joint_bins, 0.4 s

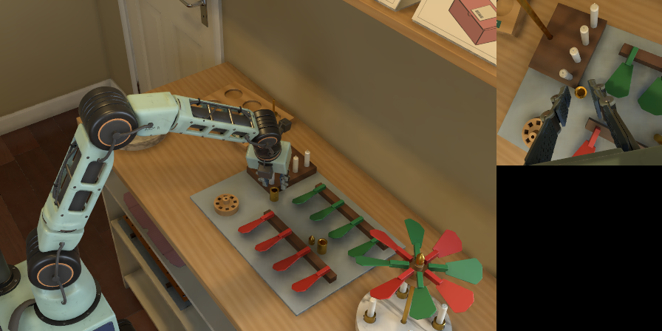R joints 16 23 8 97 21 46 -62, 600 -13 937, 31 26 -91, 64 -77 0, 35. Torso joints 242. Base. Camera -91 -937 2019, 41 62 -67, 83 -56 -2

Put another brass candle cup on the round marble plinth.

129 132 129 132 130 120 125 65 128 128 128 128
